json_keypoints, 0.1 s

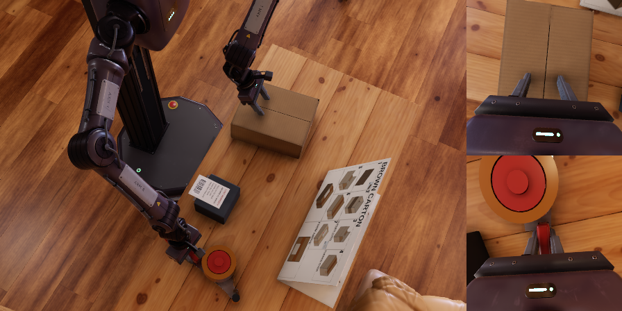R 402 -564 23, 25 -6 -97, -22 -98 0, 22. L 430 -12 119, 48 3 -88, 5 -100 0, 55. Base. Camera 665 -877 1624, -16 39 -91, 93 38 0
{"right": {"points": [372.0, -556.4, 139.1, 406.6, -543.3, 23.1, 397.6, -584.1, 23.3]}, "left": {"points": [371.8, -15.3, 224.5, 431.7, -49.6, 119.5, 427.8, 25.0, 119.5]}, "base": [0.0, 0.0, 0.000]}

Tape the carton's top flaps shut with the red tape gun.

{"right": {"points": [373.0, -556.5, 152.4, 406.1, -553.9, 36.7, 401.8, -573.4, 36.8]}, "left": {"points": [371.5, -14.1, 218.8, 429.6, -48.8, 112.9, 426.1, 26.1, 113.0]}, "base": [-0.1, 0.1, 0.000]}
